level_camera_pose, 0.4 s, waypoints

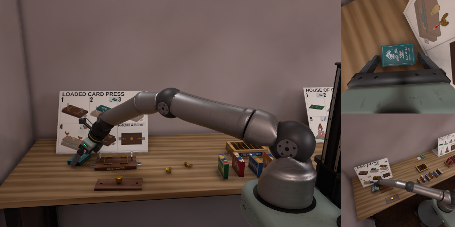R -381 556 1180, -56 81 15, 26 0 96, 110. Base. Camera 1334, 0 28 96, 100 -1 0
R405639545444581515526500596110 B500500500

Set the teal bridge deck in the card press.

R405640545444581516526500596070
